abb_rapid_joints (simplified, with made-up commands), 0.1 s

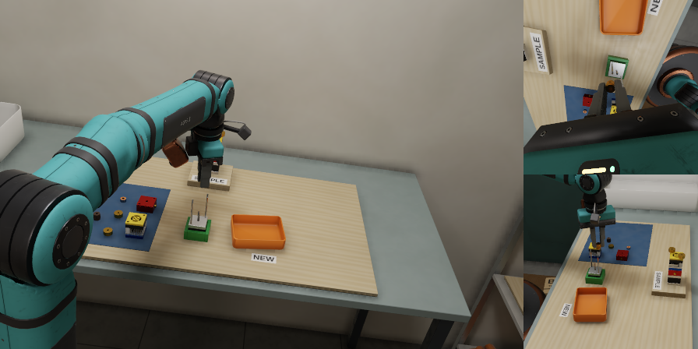R joints 4 -2 100 0 82 -130, 636 -35 984, 1 0 -100, -81 -59 -1, 15. Camera -322 -348 1652, 83 15 -53, 26 -96 13
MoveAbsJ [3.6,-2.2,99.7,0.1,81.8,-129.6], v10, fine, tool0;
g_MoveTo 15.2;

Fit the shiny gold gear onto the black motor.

MoveAbsJ [3.8,-3.3,103.7,0.1,79.6,-126.2], v200, fine, tool0;
g_MoveTo 0.0;
